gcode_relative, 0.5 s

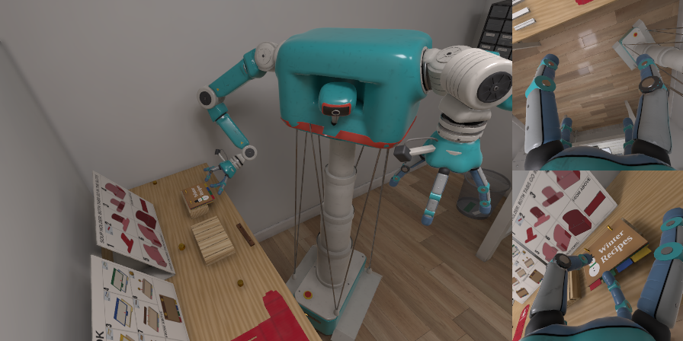R 290 -466 96, 83 -43 -36, -32 17 -93, 26, tips 0 -20 123, 96 0 108, 0 20 123, -96 0 109. L 410 336 472, 0 0 -100, 0 -100 0, 126, tips 0 73 123, 73 0 123, 0 -73 123, -73 0 123. Base. Camera 901 337 851, -61 -53 -59, -59 80 -11

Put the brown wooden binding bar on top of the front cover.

T1 G91 G1 X27.7 Y64.4 Z-1.7 A9.3 B18.6 C2.0 S26.7
